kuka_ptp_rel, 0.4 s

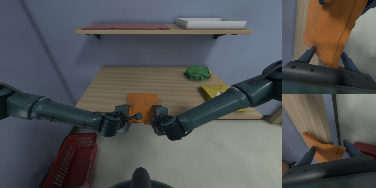R joints 100 26 -129 122 -160 65 33, 484 -69 781, 76 16 -63, -64 0 -77, 91. L joints 88 32 -116 120 19 -66 19, 492 62 781, 75 -20 -64, -65 1 -76, 84. Torso joints 274. Base. Head 0 38. Camera 116 0 1214, 79 0 -62, 0 -100 0

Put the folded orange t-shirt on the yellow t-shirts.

R: PTP_REL {A1 0.78, A2 0.36, A3 0.29, A4 0.96, A5 0.59, A6 -0.03, A7 -0.55}
R: GRIP(67.0)
L: PTP_REL {A1 0.51, A2 0.28, A3 0.34, A4 1.14, A5 0.57, A6 -0.75, A7 -0.16}
L: GRIP(64.2)
